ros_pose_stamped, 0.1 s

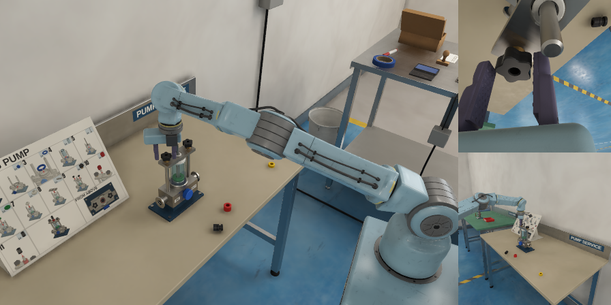R 759 7 1012, -1 0 -100, -82 -58 0, 39. Base. Camera 220 840 1752, 32 -74 -59, -90 -42 5
pose: {position: {x: 0.7587, y: 0.0066, z: 1.0121}, orientation: {x: 0.888, y: -0.460, z: -0.004, w: 0.000}}
gripper: {position: 0.0388}
base: {forward: 0.0000, left: 0.0000, turn_left: 0.000}

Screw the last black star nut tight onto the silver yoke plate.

pose: {position: {x: 0.7653, y: 0.0003, z: 1.0115}, orientation: {x: 0.968, y: -0.249, z: -0.007, w: -0.003}}
